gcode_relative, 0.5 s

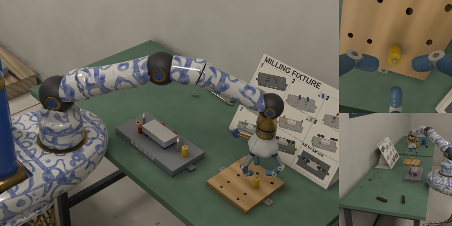R 450 -494 87, 0 1 -100, 98 -17 0, 46, tips 0 -31 133, 26 15 133, -27 16 133. Base. Camera -596 -1168 1196, 56 58 -60, 74 -67 4

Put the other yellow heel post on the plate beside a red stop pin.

G91 G1 X-0.3 Y-0.5 Z-10.5 A0.0 B0.0 C0.0 S34.0
M100 (thumb) 0.0 6.4 0.0
M100 (index) -6.8 -4.3 0.2
M100 (middle) 7.6 -4.6 0.1
